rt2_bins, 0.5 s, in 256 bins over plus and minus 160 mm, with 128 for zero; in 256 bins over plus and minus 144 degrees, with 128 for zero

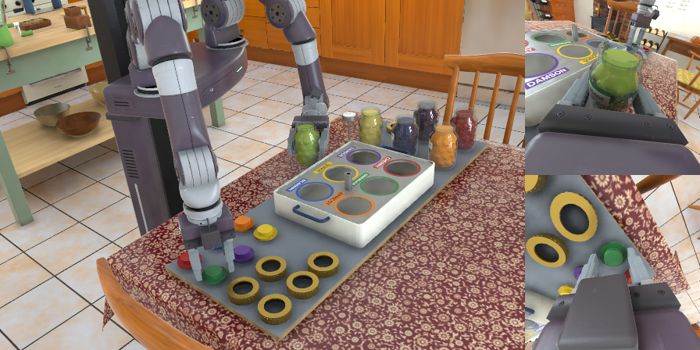R 354 -538 36, -1 1 -100, -77 -64 0, 53. L 394 -84 73, 17 -97 -17, -98 -18 0, 71. Base. Camera 796 -1200 660, -38 79 -48, 92 38 -10

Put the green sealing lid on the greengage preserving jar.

0 128 128 128 128 128 128 202 128 128 128 128 128 128 98 128 128 128
